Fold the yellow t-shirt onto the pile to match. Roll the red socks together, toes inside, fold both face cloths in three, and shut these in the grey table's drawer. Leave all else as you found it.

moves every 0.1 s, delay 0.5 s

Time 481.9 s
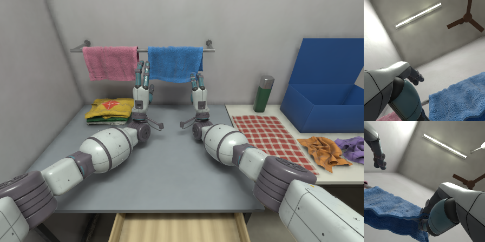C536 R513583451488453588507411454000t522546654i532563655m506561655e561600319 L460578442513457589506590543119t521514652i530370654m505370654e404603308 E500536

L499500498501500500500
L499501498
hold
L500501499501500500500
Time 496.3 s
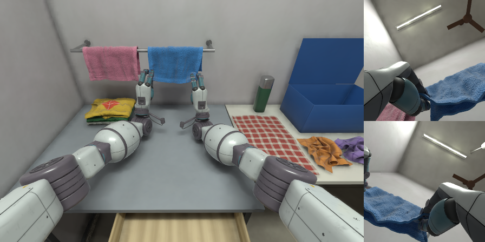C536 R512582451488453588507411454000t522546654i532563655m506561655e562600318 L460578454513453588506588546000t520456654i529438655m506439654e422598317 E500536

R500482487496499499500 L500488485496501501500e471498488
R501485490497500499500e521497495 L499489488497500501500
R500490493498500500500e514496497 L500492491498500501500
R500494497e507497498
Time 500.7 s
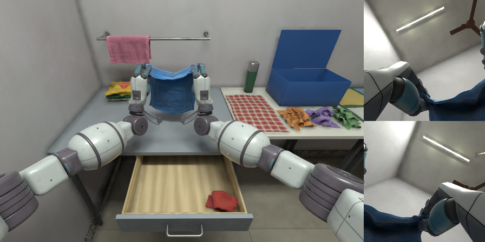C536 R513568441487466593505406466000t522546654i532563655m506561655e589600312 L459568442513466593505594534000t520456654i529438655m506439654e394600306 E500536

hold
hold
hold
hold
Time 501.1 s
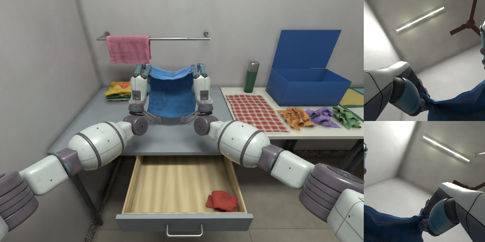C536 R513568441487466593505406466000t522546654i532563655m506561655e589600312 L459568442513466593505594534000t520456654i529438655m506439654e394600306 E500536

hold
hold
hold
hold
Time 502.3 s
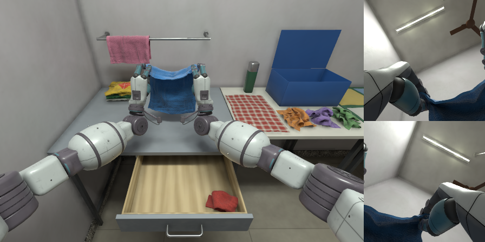C536 R513568441487466593505406466000t522546654i532563655m506561655e589600312 L459568442513466593505594534000t520456654i529438655m506439654e394600306 E500536

hold
hold
hold
hold
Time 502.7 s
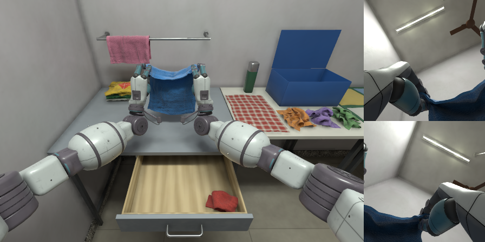C536 R513568441487466593505406466000t522546654i532563655m506561655e589600312 L459568442513466593505594534000t520456654i529438655m506439654e394600306 E500536

hold
hold
hold
hold
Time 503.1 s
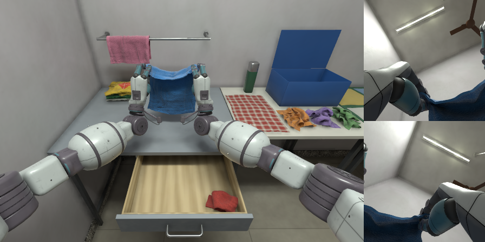C536 R513568441487466593505406466000t522546654i532563655m506561655e589600312 L459568442513466593505594534000t520456654i529438655m506439654e394600306 E500536

hold
hold
hold
hold
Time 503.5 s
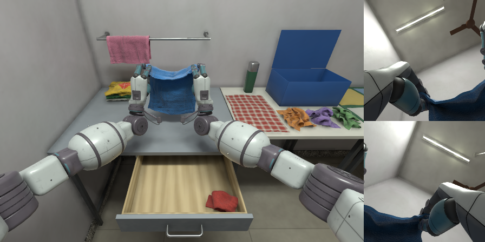C536 R513568441487466593505406466000t522546654i532563655m506561655e589600312 L459568442513466593505594534000t520456654i529438655m506439654e394600306 E500536

hold
hold
hold
hold
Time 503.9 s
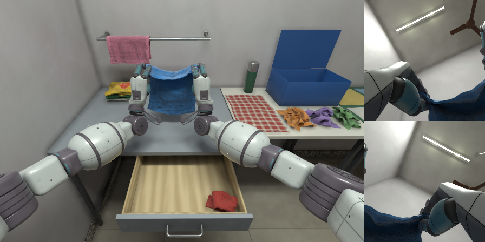C536 R513568441487466593505406466000t522546654i532563655m506561655e589600312 L459568442513466593505594534000t520456654i529438655m506439654e394600306 E500536

hold
hold
hold
hold
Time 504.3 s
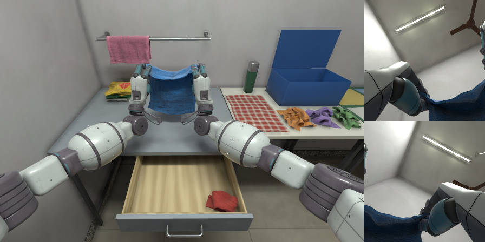C536 R513568441487466593505406466000t522546654i532563655m506561655e589600312 L459568442513466593505594534000t520456654i529438655m506439654e394600306 E500536

hold
B499497500
B496490500
B492482500
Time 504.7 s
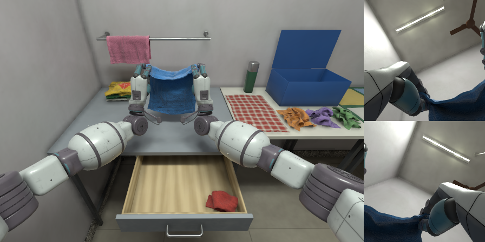C536 R513568441487466593505406466000t522546654i532563655m506561655e589600312 L459568442513466593505594534000t520456654i529438655m506439654e394600306 E500536

B488475500
B485470499
B484466499
B483465500
B484465500
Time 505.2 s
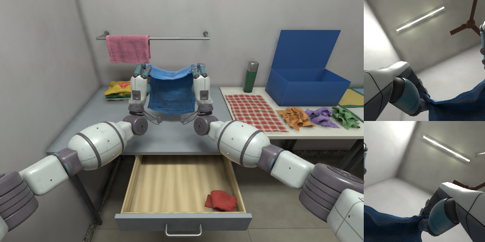C536 R513569441487466593505406466000t522546654i532563655m506561655e589600312 L460569442513466593505594534000t520456654i529438655m506439654e394600306 E500536

B485467500
B487471499
B489476500
B492483500
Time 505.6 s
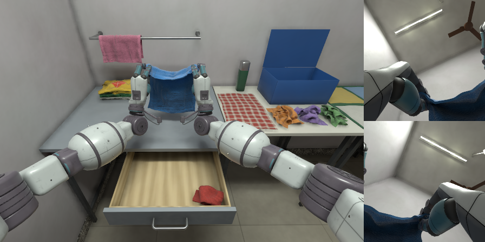C536 R513568441487466593505406466000t522546654i532563655m506561655e587601313 L460568442513466593505594534000t520456654i529438655m506439654e392600307 E500535

B495491500
hold
hold
hold
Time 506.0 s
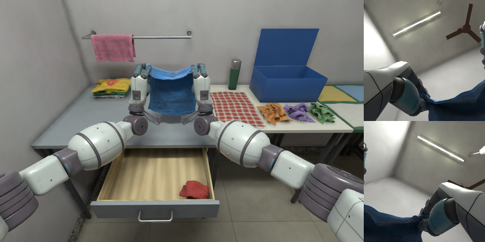C536 R513568441487466593505406466000t522546654i532563655m506561655e587600313 L459568442513466593504594534000t520456654i529438655m506439654e392600306 E500535

hold
hold
hold
hold
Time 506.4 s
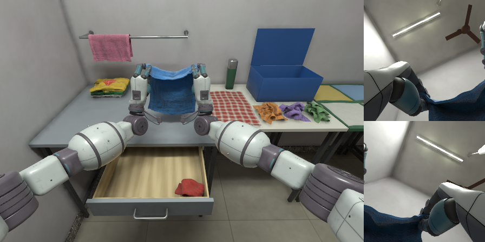C536 R513568441487466593505406466000t522546654i532563655m506561655e589600312 L459568442513466593505594534000t520456654i529438655m506439654e394600306 E500535

hold
hold
hold
hold
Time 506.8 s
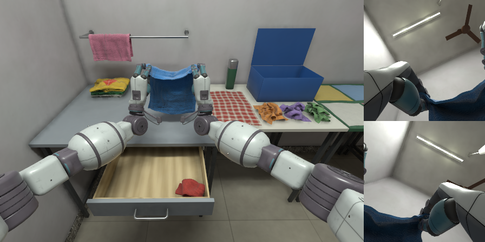C536 R513568441487466593505406466000t522546654i532563655m506561655e589600312 L459568442513466593505594534000t520456654i529438655m506439654e394600306 E500536

hold
hold
hold
hold
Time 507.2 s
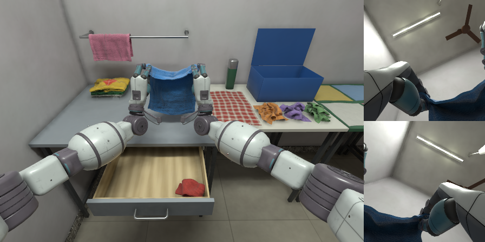C536 R513568441487466593505406466000t522546654i532563655m506561655e589600312 L459568442513466593505594534000t520456654i529438655m506439654e394600306 E500536

hold
hold
hold
hold
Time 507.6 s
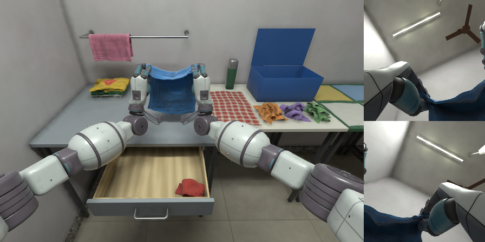C536 R513568441487466593505406466000t522546654i532563655m506561655e589600312 L459568442513466593505594534000t520456654i529438655m506439654e394600306 E500536

hold
hold
hold
R500500501496499499500 L499500501496500500500
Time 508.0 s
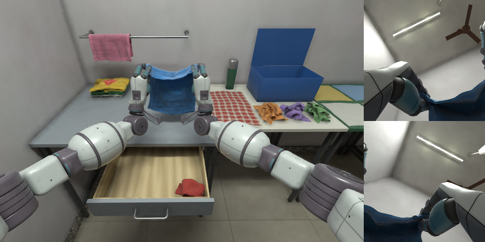C536 R513568441487466593505406466000t522546654i532563655m506561655e589600312 L459568442513466593505594534000t520456654i529438655m506439654e394600306 E500536

R500501502493498499500 L499501501493500501500
R500501503491497498500 L498501501491501501500
R499501502491496498500 L499502502491503502500
R500501504490496498500 L498502503491504501500
R500502504490495499500 L498502504491505502500
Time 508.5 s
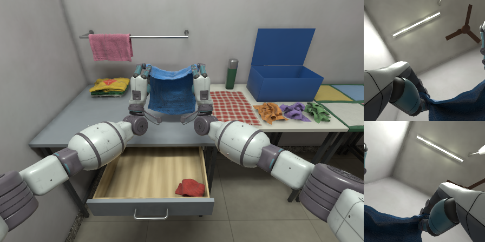C536 R513568441487466593505406466000t522546654i532563655m506561655e589600312 L459568442513466593505594534000t520456654i529438655m506439654e394600306 E500536

R500502505491493498500 L498502505490506502500
R501501505491492498500 L498501506490507502500
R501501506491491497500e517484500 L498501506491508502500
R500501506491490497500 L498501506491508503500
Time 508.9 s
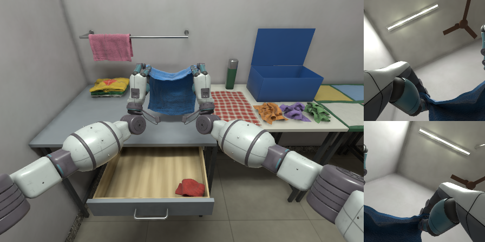C536 R512569443483476596504403477000t522546654i532563655m506561655e594600311 L459569443515476596504597523000t520456654i529438655m506439654e390600303 E500535

R501501508491489497500 L497502507491508503500e486480500
R500501508491489497500 L498501507491509503500e487478501
R501501508491489496500 L498500508491510504500
R500501508491489496500 L498502508491510504500
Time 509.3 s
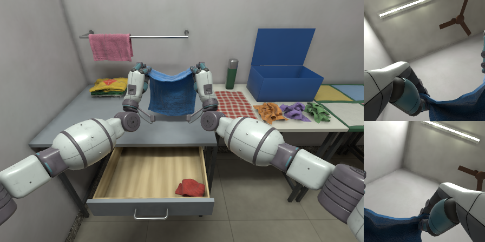C536 R512571445474489596503401490000t522546654i532563655m506560655e599597309 L459571445523489597503599510000t520456654i529438655m506439654e384597301 E500536

R501501508491488495500 L498501508491510504500
R500501508492488495500 L499501508491510504500
R501501508492489495500 L498500508491509505500
R499501508492490495500 L498501508492509505500
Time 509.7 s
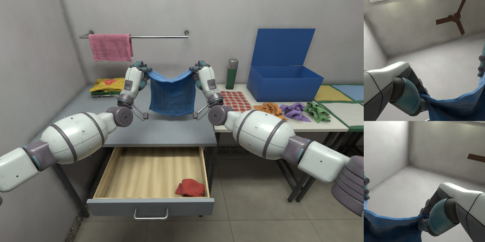C536 R511572448459503591499400503000t522546654i532563655m506560655e606588310 L459572447536503593499600497000t520456654i529438655m506439654e378588302 E500536

R500501508492490494500 L498501507492508506500
R500500507492491494500 L498501507492508506500
R500500507492492494500 L499501506492507506500
R500501506493492493500 L499501506492506506500
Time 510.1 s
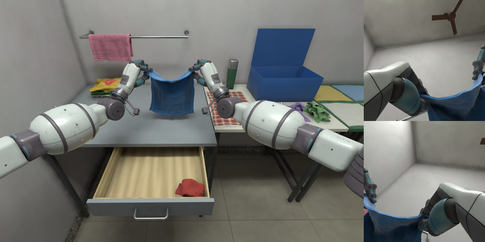C536 R511573450447515584492401512000t522546654i532563655m506560654e609581312 L459573450547515587493599487000t520456654i529438655m506439654e376581303 E500536

R499501506493493493500 L499501506492505506500
R499501505493495493500 L499501506492504506500
R498501505493496493500 L499501505492503506500
R499500504493497493500 L499500503492503506500
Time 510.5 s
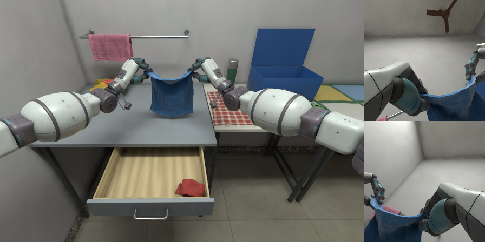C536 R510574453437529572481404522000t522546654i532563655m506560654e609566316 L459574453556529578483596477000t520456654i529438655m506439654e375567307 E500536

R499500503493499493500 L498500503493501507500
R499501502493501493500 L498500502493499507500
R499501500493503493500 L499501501492497506500
R499501499493506493500 L499501499492495506500
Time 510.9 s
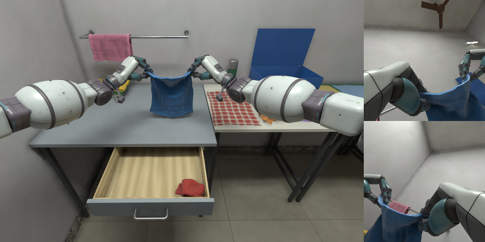C536 R509575455434540564472408528000t522545654i532563655m506560654e607557318 L459575455558539571475592470000t520456654i529438654m506440654e376559309 E500536

R499502498493509493500 L499502498493492506500
R497502497493511494500 L499501497493491506500
R495502495494510495500 L500502497494491504500
R497503495495508496500 L500500497495493503500
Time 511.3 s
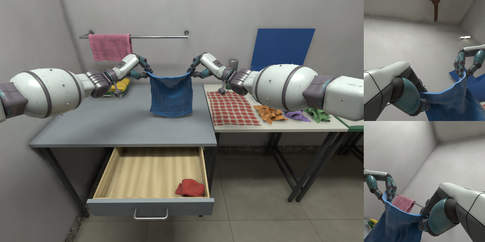C536 R509576456437551559463414535000t522545654i532563655m506560654e605547320 L458576456556551565467586461000t520456654i529439654m506440654e377549311 E500536

R499502497497507497500 L501504497496494503500
R502501498497507498500 L501500498497494502500
R500502497496510497500e485560494 L501503496495491503500
R501501496494515496500 L498501496493488503500
